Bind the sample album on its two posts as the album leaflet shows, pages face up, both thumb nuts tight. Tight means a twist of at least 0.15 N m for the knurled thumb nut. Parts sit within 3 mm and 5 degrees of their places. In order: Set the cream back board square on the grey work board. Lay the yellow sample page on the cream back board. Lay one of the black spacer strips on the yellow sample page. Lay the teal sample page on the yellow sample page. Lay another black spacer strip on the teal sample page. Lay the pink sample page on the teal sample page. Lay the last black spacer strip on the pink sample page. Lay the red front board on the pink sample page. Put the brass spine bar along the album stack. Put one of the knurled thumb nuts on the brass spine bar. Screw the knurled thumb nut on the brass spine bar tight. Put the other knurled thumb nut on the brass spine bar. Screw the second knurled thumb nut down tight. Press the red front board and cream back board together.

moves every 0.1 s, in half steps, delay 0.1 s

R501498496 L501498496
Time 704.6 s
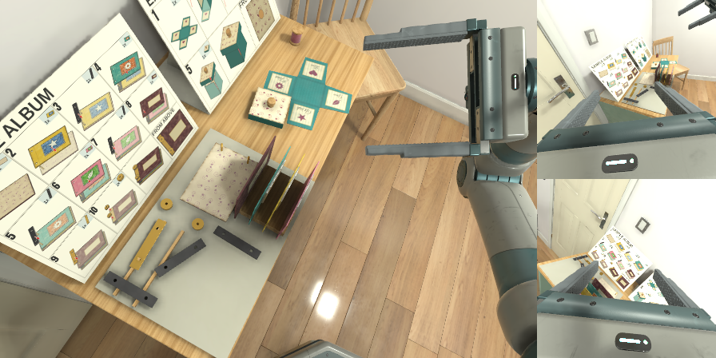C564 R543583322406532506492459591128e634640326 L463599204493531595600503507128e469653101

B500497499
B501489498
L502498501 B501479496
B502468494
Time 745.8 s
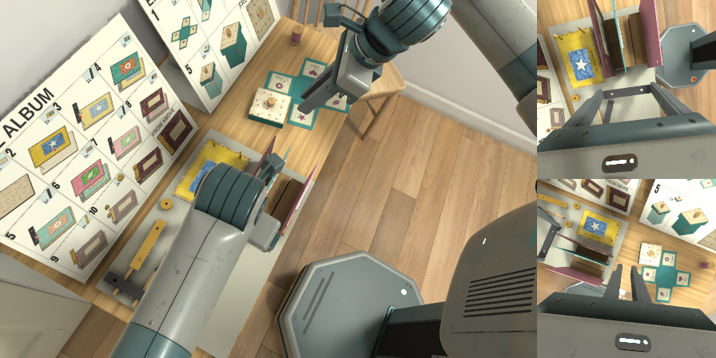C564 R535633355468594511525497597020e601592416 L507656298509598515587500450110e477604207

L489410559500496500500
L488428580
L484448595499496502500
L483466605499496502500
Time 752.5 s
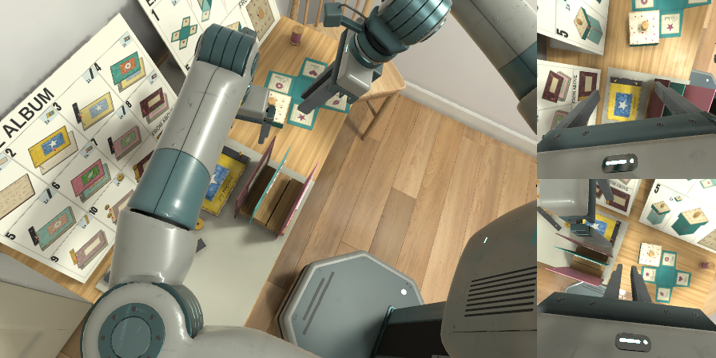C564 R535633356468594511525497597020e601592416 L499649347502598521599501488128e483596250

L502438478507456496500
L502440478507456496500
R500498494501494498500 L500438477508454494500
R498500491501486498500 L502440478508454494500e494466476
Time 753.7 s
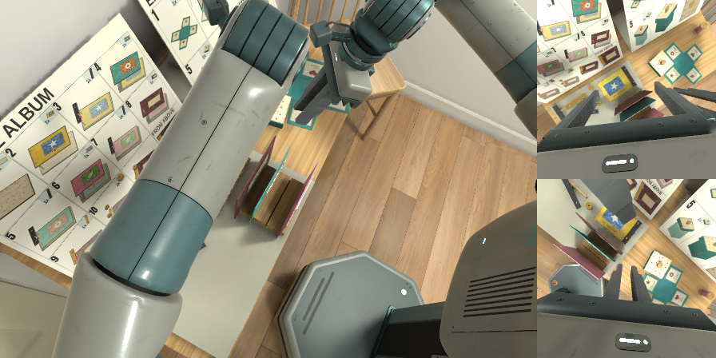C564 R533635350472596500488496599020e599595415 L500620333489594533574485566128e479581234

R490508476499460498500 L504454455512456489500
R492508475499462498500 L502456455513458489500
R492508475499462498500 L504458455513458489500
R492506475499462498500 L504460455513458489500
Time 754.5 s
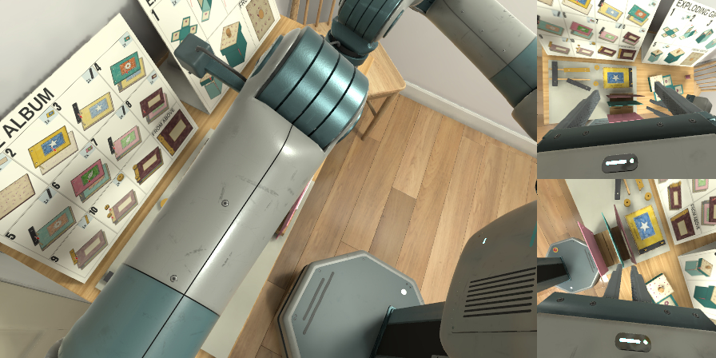C564 R530638342479597486441499581020e595600413 L501607317481589541527464589128e478576218

R492508475498462501500 L504522447516458486500
R494508477495462503500 L506522450516460486500
R494508477495462503500 L505518460513468489500
R494508477495462505500 L504512472509476490500
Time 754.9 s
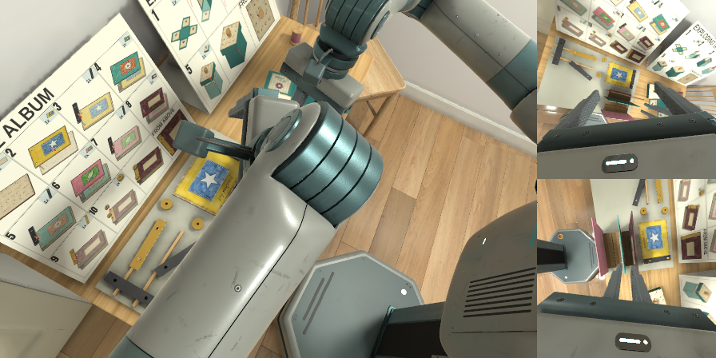C564 R528640338483596479424500564020e593603411 L501611308477586545499454589128e477579208

R495514480495468505500 L502506486505486495500
R496520484497476503500e497516497 Le500500492
R498522491498486501500 L502500499500498500500
R499518496
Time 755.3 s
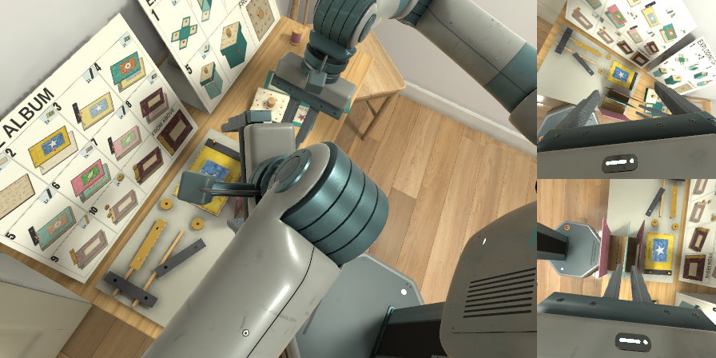C564 R527643334486595473412500547020e592606410 L501613304476585547488450586128e477581204

hold
hold
R502500499
hold
hold
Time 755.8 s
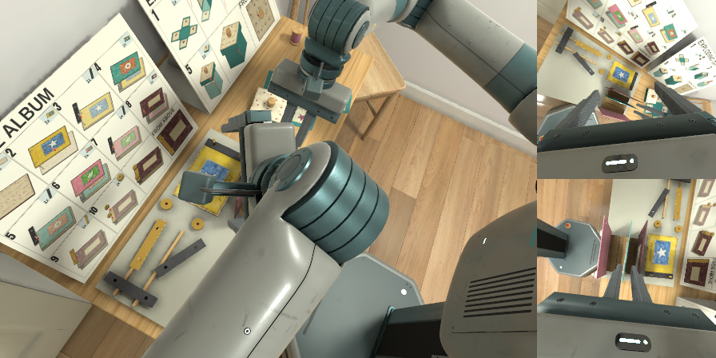C564 R527645334486595472411500545020e592607410 L501613304476585546487450586128e477581204

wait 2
R502508501
R502520501502500501500
R502534501
R502538501
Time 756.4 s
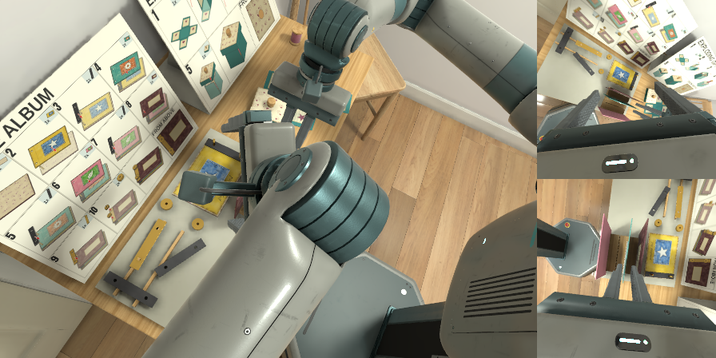C564 R527648334486595472411500545020e592608410 L501613304476585546488450586128e477581204

R502536501
R502528499
R502516499
hold
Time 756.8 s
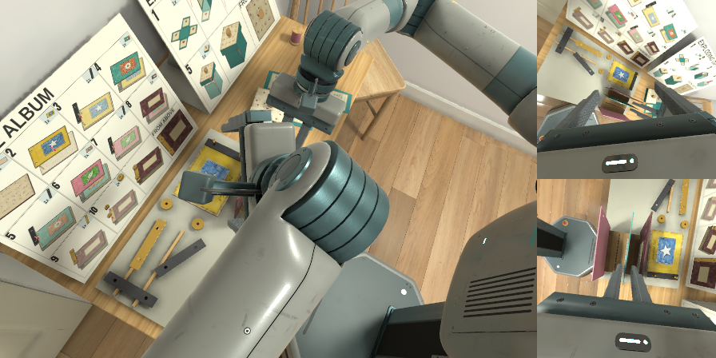C564 R527654334486595473411500545020e593612410 L501613304476585546488450586128e477581204

hold
R502498499500500500480
hold
hold
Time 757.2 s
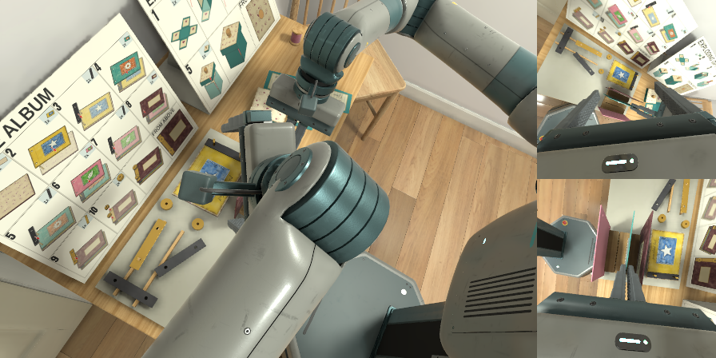C564 R527655334486595473411500545001e594613410 L501613304476585546488450586128e477581204

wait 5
R502498501
hold
hold
R502486499
R502472499
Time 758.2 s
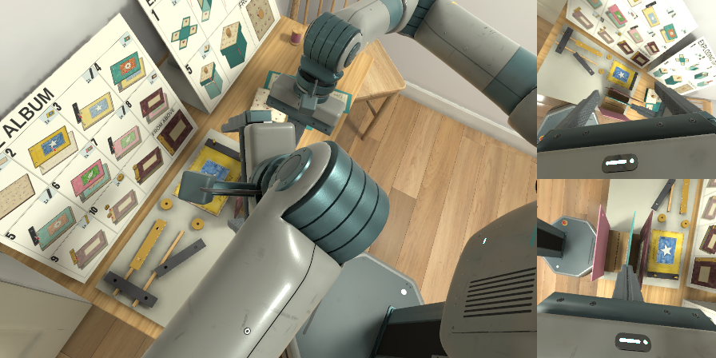C564 R527655334486595473411500545001e594613410 L501613304476585546488450586128e477581204

R501454498494504498500
R498442499490510497500
R496436499483520495500
R494434498477526493500
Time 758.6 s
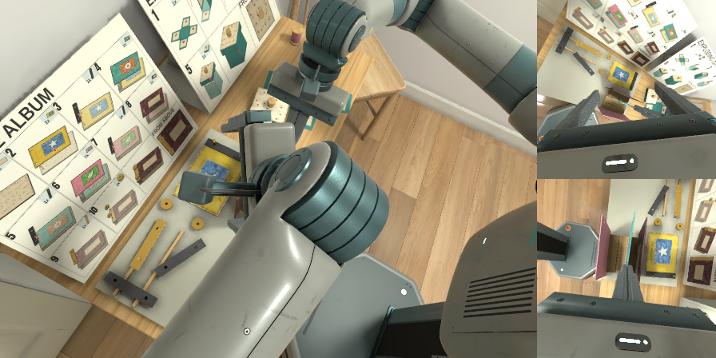C564 R526647334486594470412503548001e593610411 L501613304476585546488450586128e477581204

R494438498473528492500
R494438498473528492500
R494440498472528490500
R494438498472528488500
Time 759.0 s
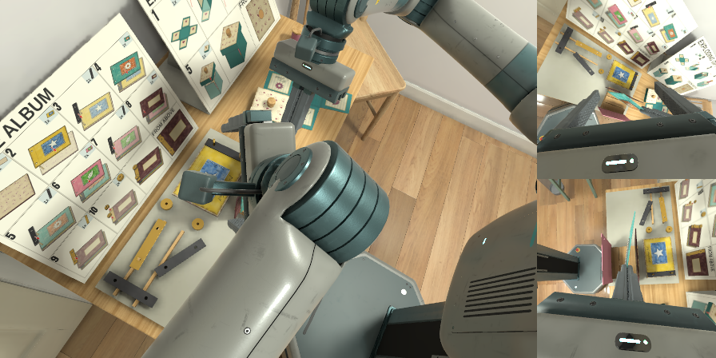C564 R525635334484589458423516561001e596607412 L501613304476585546488450586128e477581204

R493438496472528488500
R492438498473526486500
R490440499473526486500
R486444504471526484500
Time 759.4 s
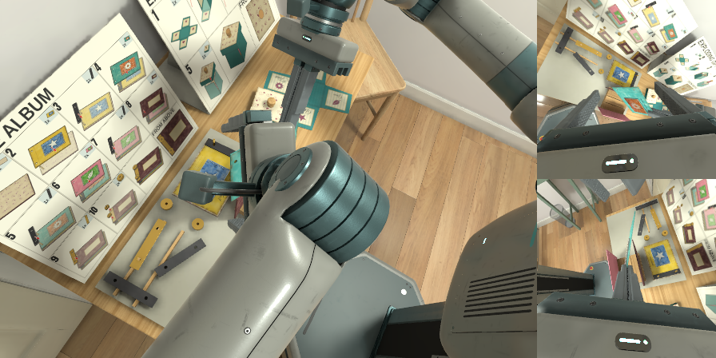C564 R524625334483582445436533569001e598606413 L501613304476585546488450586128e477581204

R479446509471524484500
R476452512471524484500 L502498501
R474464511472522482500 L504504509
R474480511472522482500 L506514523
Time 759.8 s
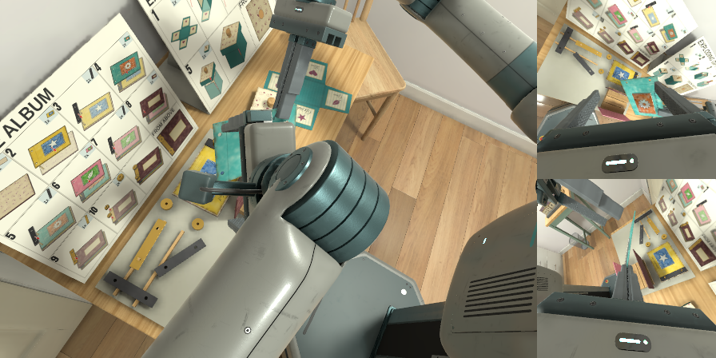C564 R520616335482573434451552571001e598605414 L501613304476585546488450586128e477581204

R477502508472522480500 L510528546
R481522507472522480500 L513540566
R486538506471520479500 L514548577
R488546505471520479500 L516548575
